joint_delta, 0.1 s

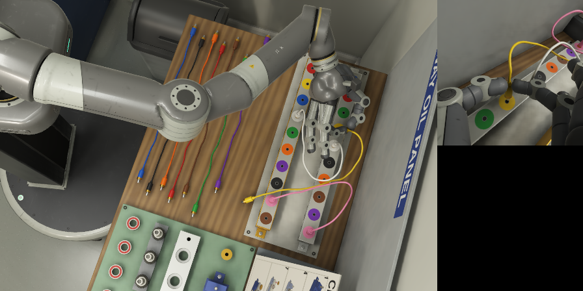R joints 14 98 74 64 77 -116 55, 828 17 71, 44 -70 -56, -78 -60 14, 5, tips 0 -16 158, 30 95 176, 0 12 160, -30 95 176. Torso joints 871. Base. Camera 543 -364 1408, -2 23 -97, 99 10 0

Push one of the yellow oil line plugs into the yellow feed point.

R498503497495496507498495t500510494i500500500m500486492r500500500 B500500500
